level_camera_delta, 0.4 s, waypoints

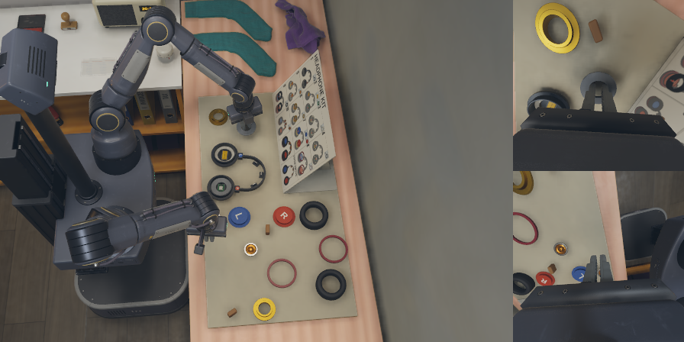R -126 1562 558, 0 100 0, -100 0 6, 5. L -22 1655 1001, 4 100 0, 93 -4 38, 11. Base. Camera 1706, 1 90 45, 100 -1 0

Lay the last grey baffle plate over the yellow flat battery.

R500500500500500500502 L445468421499500492503 B500500500
